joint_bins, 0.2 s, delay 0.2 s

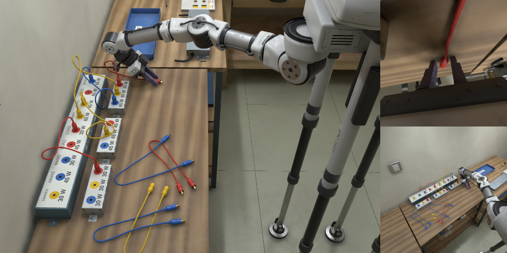R joints 43 87 -116 37 102 -112 -11, 714 -313 836, -65 -3 -76, 5 -100 0, 28. Torso joints 662. Base. Camera 516 976 1804, 3 -73 -69, -100 -4 -1

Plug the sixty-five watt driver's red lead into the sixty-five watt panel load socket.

128 128 128 128 128 128 128 1 128 128 128 128
